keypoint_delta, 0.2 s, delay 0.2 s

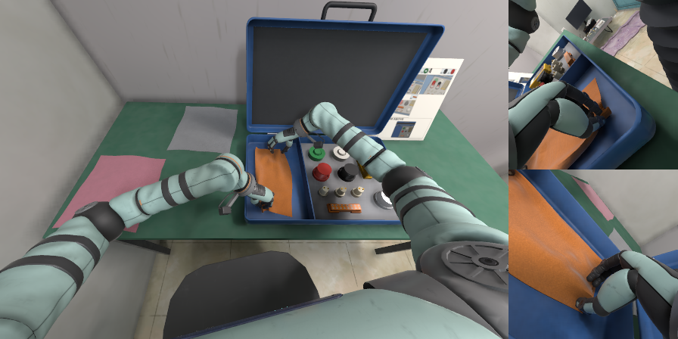R 110 525 419, -11 99 0, -99 -11 0, 28, tips 13 19 104, 17 60 105, 4 60 105. L 39 520 194, 0 100 0, -100 0 1, 0, tips 16 -36 102, 19 -49 105, 4 -43 106. Base. Head -12 49. Camera 1324, 3 85 53, 100 -3 0

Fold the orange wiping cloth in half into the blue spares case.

R500501500504500500495499500t500499500i500500500m500500500 L500500500475500500524500500t496517502i499491500m499485499 B500500500
